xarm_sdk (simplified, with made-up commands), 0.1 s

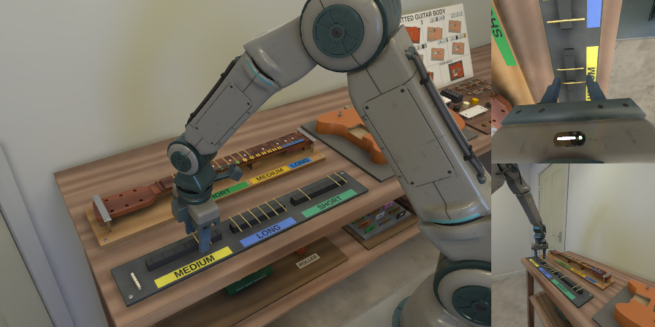R 486 227 31, 2 0 -100, -100 -2 -2, 50. Base. Camera -46 468 650, 67 -45 -59, -54 -84 3
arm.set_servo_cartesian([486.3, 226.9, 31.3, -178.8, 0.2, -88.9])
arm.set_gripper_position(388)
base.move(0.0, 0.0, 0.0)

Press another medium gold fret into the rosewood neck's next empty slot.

arm.set_servo_cartesian([499.4, 207.1, 51.5, -178.8, 0.2, -88.8])
arm.set_gripper_position(311)
